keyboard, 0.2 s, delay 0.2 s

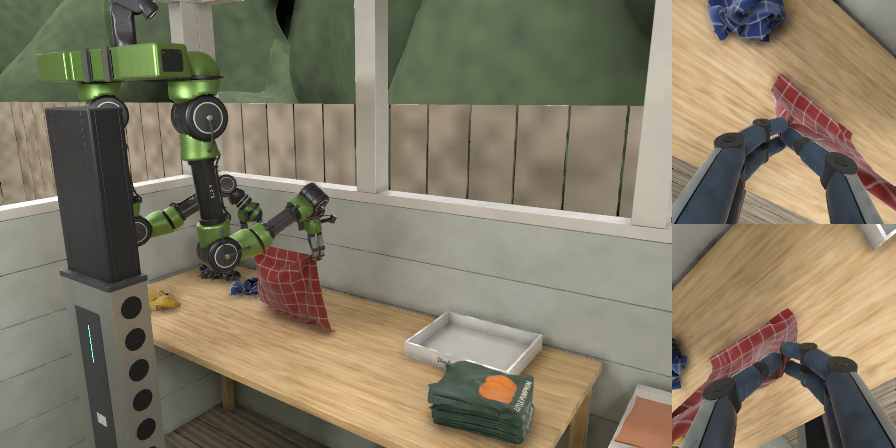R -79 562 1793, 11 99 13, 35 9 -93, 0, tips 0 -10 146, 12 6 147, -12 6 147. L -308 562 1968, 11 98 14, 98 -8 -17, 0, tips 0 6 146, 12 -5 147, -12 -5 147. Base. Camera 1659, -1 25 97, 100 2 0

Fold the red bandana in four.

R> d13 r21 w16 i1 l1 L> d12 r21 w16 i1 l1
